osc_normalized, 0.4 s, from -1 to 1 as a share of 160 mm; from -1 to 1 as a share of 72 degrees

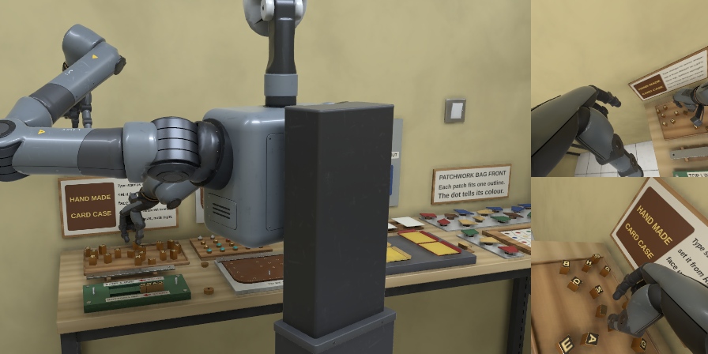R 693 21 60, 1 0 -100, 98 20 1, 12, tips 17 26 123, 25 67 125, 6 43 75, -13 41 66. L 570 207 414, 0 0 -100, -100 0 0, 71, tips 17 13 122, 29 -105 124, 6 -44 75, -13 -40 67. Base. Camera -787 705 578, 77 -61 -21, -62 -78 0

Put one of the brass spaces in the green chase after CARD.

[-0.006, 0.021, -0.043, 0.000, 0.000, 0.000, 0.74, 0.000, 0.000, 0.000, 0.000, 0.000, 0.000, 0.000, 0.000, 0.000, 0.000, 0.000, 0.000, 0.000, 0.000, 0.000, 0.000, 0.000, 0.000, -0.47, 0.000, 0.000, 0.000, 0.000, 0.000, 0.000, 0.000, 0.000, 0.000, 0.000, 0.000, 0.000, 0.000, 0.000, 0.000]
